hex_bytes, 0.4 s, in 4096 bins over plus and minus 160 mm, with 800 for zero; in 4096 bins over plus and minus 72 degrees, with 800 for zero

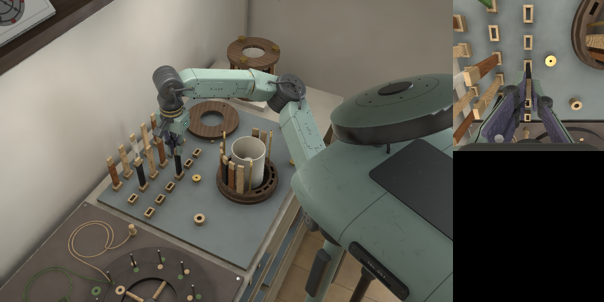R -154 905 886, 0 100 -1, 89 -1 -46, 7. Base. Camera 1916, 0 72 70, 100 0 0

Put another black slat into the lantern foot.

7FE801781800800800FFD800800800
